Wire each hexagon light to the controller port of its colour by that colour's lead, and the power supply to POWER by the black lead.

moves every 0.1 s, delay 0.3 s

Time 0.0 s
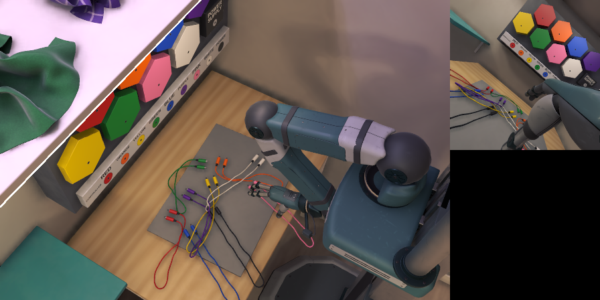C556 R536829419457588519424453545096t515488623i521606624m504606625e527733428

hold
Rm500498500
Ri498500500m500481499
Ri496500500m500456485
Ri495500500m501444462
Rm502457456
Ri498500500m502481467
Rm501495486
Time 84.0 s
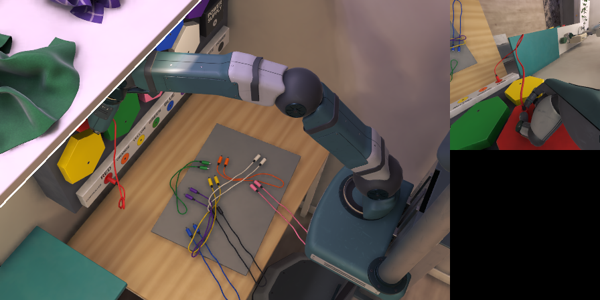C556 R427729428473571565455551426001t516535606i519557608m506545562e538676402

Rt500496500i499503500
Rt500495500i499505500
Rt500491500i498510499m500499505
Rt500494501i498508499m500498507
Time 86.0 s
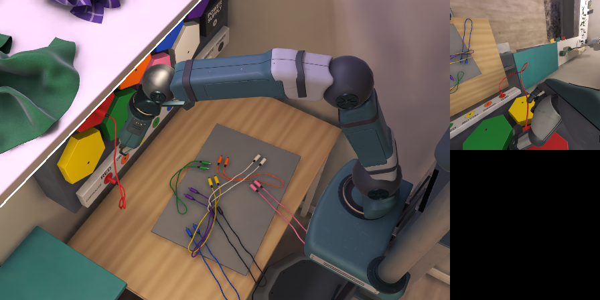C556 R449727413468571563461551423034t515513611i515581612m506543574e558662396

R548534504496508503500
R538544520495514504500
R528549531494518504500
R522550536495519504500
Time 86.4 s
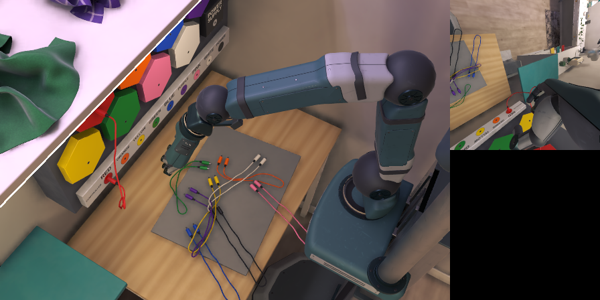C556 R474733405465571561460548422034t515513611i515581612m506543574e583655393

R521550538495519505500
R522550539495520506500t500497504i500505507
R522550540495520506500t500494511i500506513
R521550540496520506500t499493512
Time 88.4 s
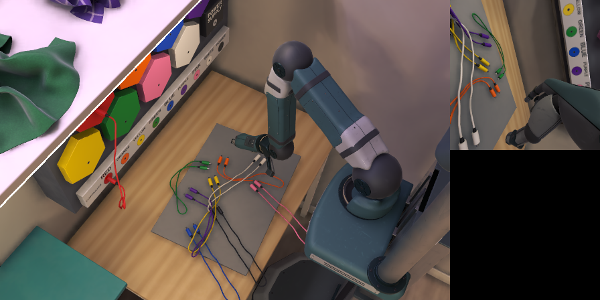C556 R524841482509585551406491532048t515503624i515590625m506543574e543706453

R501518502
R500507500
hold
hold
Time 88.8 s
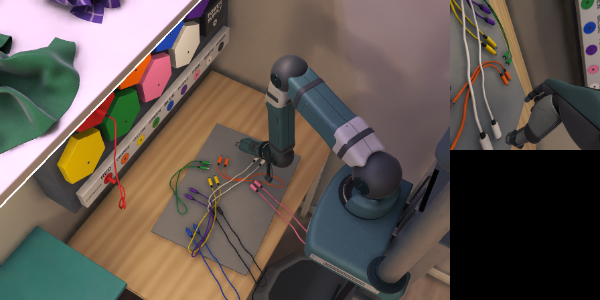C556 R527857488509586550409486540048t515503624i515590625m506543574e544725461

R498507500
R496514500500499500500
R497516499
R499513499
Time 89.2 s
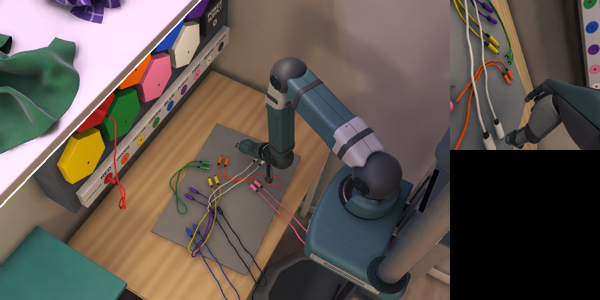C556 R527858488509586551409486540048t515503624i515590625m506543574e544727461

R500511499
R500509500
hold
R502502499
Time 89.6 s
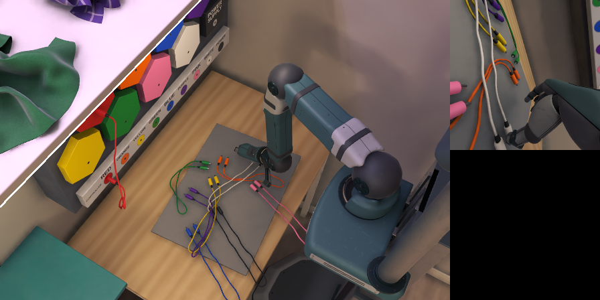C556 R526865488509586551409486539048t515503624i515590625m506543574e543733461

R506500496
R510500493500501500500
R512500491
R513500491500501500500
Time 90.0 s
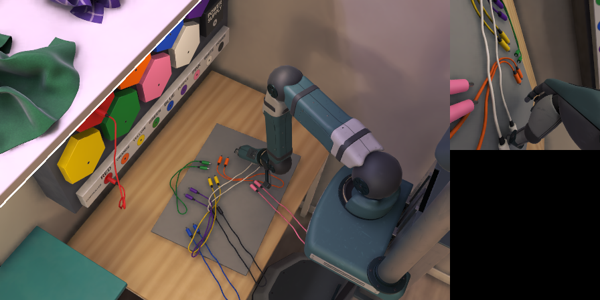C556 R527867487509586551409486539048t515503624i515590625m506543574e543736461

R512500492500501500500
R511500493500501500500t500501499i500497497
R507500498499501499500t501508493i501488483
R502501502499500498500t501512484
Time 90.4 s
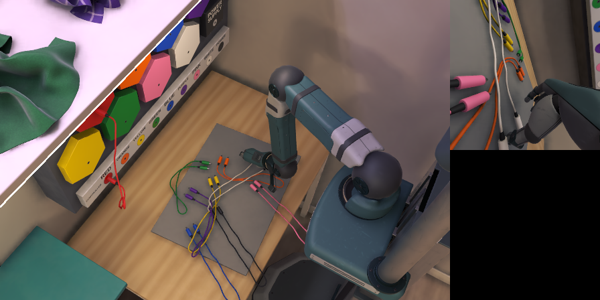C556 R532867484510586551410486541048t515503624i515590625m506543574e544736462

R500501505499499497500t500510484i501491487
R500502505499499497500t500509488i501491496
R499502505498499497500t501510495i501490499
R499502506498499497500t501509498i501495499
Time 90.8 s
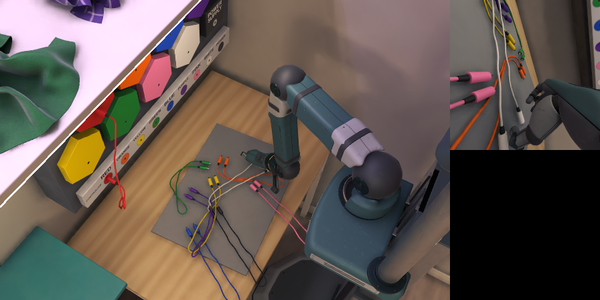C556 R534867483511586550410488541034t516511618i516578612m506543574e545736463

R499502506499499497500t501509500i501495500
R499502505499499497500t499498499i500498499
R500503505499499497500t500502498i501492497m500500498
R500503505499499497500t501500500i500498500m500500501
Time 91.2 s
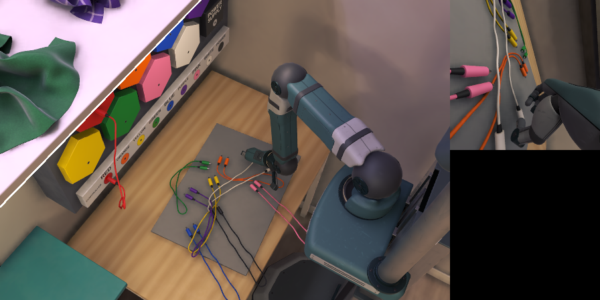C556 R534868485515586548409493540018t517523607i517569608m506543574e546735463

R499503504498499497500t501502500m500500501
R499503504t501502501
R500504502t500506498i501494498m500500498
R500504500t500502500i500500501m500501500
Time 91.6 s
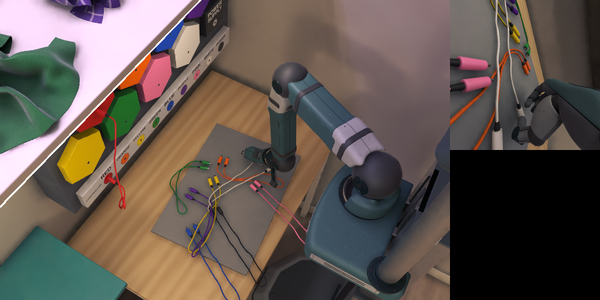C556 R534869488518586547408498539012t517526606i518564607m506543574e546735464

R500504500i500501500
R500504500m500500501
R500504500
R500504500i500501500
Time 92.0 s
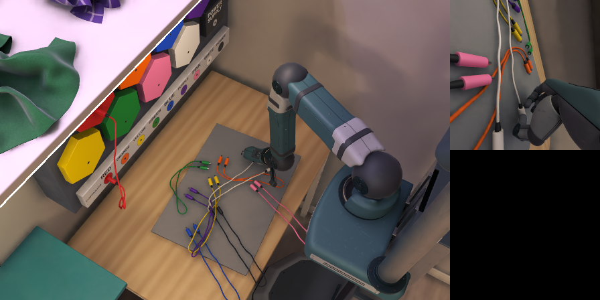C556 R534871488519587546408500538008t518530605i518563607m506544573e547735464

hold
hold
Ri500500501
hold
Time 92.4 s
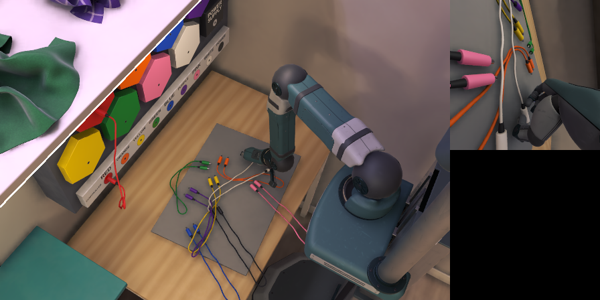C556 R534872488519587546408499538010t517529606i518565607m506544574e547737464

Rt500504501i500496501
hold
Rt500504500i500496500
Ri501495500
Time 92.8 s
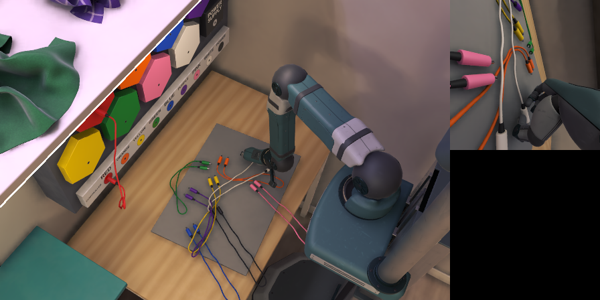C556 R533872488519587546408499538010t517529606i518565607m506543574e546737464

Rt501502500
Ri500496500
R501502499t501499500i499500500
Rt500499499i500500499m500500498
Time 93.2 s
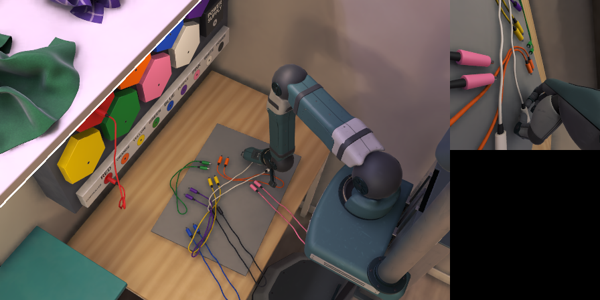C556 R533872488519587546408499538004t517533606i518561607m506543574e546737464

Rt500501499i500498499m500500497
Ri500498500m500500497
Rm500500497
hold
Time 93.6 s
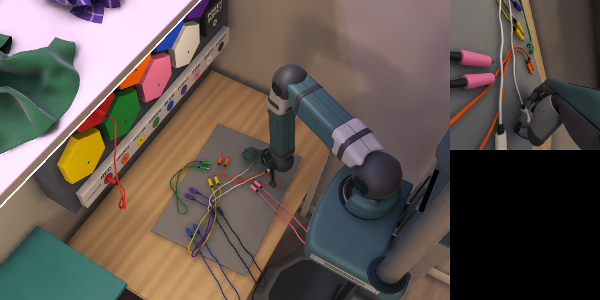C556 R533872488519587546408499538003t517533606i518559607m507543573e546737464

hold
R501495500t501503499i500497500m500500499
R501488500t502509496i502492497m500500499
R500474500t502515492i503486492m500500497
